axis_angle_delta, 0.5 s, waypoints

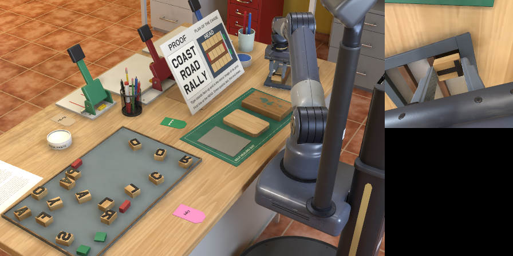R 416 -512 53, 0 -1 -100, 97 23 0, 41. Base. Camera -412 1383 1189, 45 -68 -57, -83 -55 0

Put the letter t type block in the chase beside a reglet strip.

position: 0.2 0.2 -1.9; gripper: 3.5
